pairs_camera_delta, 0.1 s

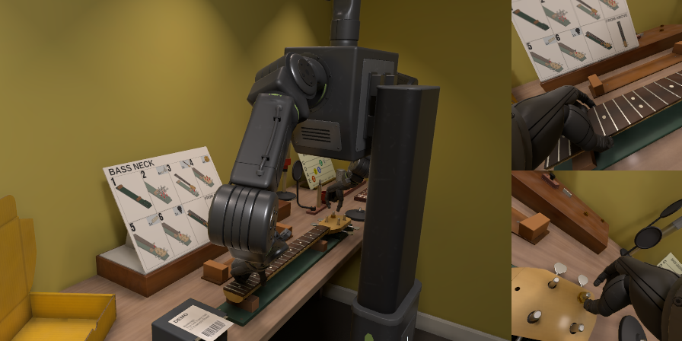R 293 139 1516, -3 97 24, -68 -20 71, 15, tips 12 20 105, 12 60 105, 6 36 62, -8 34 56, -18 33 50. L -8 279 1038, 22 79 57, 84 15 -53, 34, tips 13 -8 104, 13 -71 106, 5 -38 53, -8 -36 47, -18 -35 43. Base. Camera 525, 3 -97 -24

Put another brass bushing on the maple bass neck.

R: position x=+2 y=-35 z=-9 rotation rx=+0.0 ry=-0.1 rz=+0.1 thumb thumb_x=+0 thumb_y=+0 thumb_z=+0 index index_x=+0 index_y=+0 index_z=+0 middle middle_x=+0 middle_y=+0 middle_z=+0 little little_x=+0 little_y=+0 little_z=+0 | L: position x=+0 y=-1 z=+0 rotation rx=-0.1 ry=+0.1 rz=-0.1 grip=-15 thumb thumb_x=+2 thumb_y=-15 thumb_z=-1 index index_x=+0 index_y=+14 index_z=-1 middle middle_x=+0 middle_y=+0 middle_z=+0 ring ring_x=+0 ring_y=+0 ring_z=+0 little little_x=+0 little_y=+0 little_z=+0 | base forward=+0 left=+0 turn_left=+0.0
